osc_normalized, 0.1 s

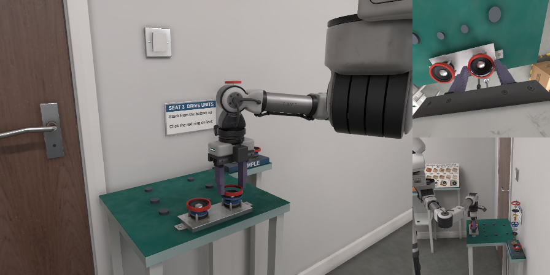R 564 -85 66, 0 0 -100, -23 -97 0, 58. Base. Camera 121 467 354, 67 -70 -22, -73 -69 -2

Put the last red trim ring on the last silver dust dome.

[0.000, 0.000, 0.000, 0.000, 0.000, 0.000, -0.01, 0.000, 0.000, 0.000]
